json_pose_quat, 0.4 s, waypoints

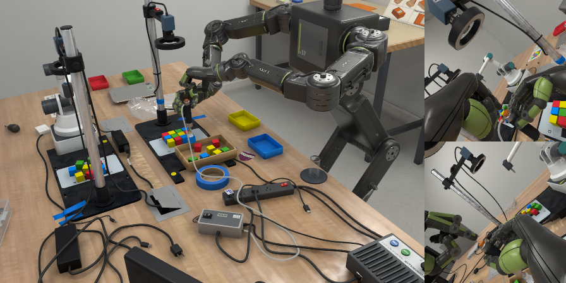R 570 -70 190, 37 93 -2, 93 -37 4, 18, tips 16 28 125, 21 61 125, 4 60 125, -12 59 121, -28 57 109. L 569 -60 241, 49 -26 -83, -54 66 -52, 0, tips 21 -44 80, 17 -48 125, 6 -44 74, -10 -40 66, -22 -39 60. Base. Camera 1064 1195 846, -36 -78 -51, -89 44 -5
{"right": {"position": [0.570, -0.070, 0.190], "rotation": [0.381, -0.584, -0.413, -0.586], "gripper": 0.018, "thumb": [0.016, 0.028, 0.125], "index": [0.021, 0.061, 0.125], "middle": [0.004, 0.060, 0.125], "ring": [-0.012, 0.059, 0.121], "little": [-0.028, 0.057, 0.109]}, "left": {"position": [0.569, -0.060, 0.241], "rotation": [0.188, -0.350, 0.891, -0.218], "gripper": 0.000, "thumb": [0.021, -0.044, 0.080], "index": [0.017, -0.048, 0.125], "middle": [0.006, -0.044, 0.074], "ring": [-0.010, -0.040, 0.066], "little": [-0.022, -0.039, 0.060]}, "base": [0.000, 0.000, 0.000]}

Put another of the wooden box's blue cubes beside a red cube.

{"right": {"position": [0.589, -0.124, 0.176], "rotation": [0.373, -0.589, -0.408, -0.590], "gripper": 0.003, "thumb": [0.016, 0.042, 0.121], "index": [0.021, 0.056, 0.124], "middle": [0.004, 0.054, 0.123], "ring": [-0.013, 0.058, 0.121], "little": [-0.028, 0.058, 0.109]}, "left": {"position": [0.588, -0.112, 0.227], "rotation": [0.189, -0.351, 0.891, -0.218], "thumb": [0.022, -0.044, 0.081], "little": [-0.022, -0.038, 0.060]}}
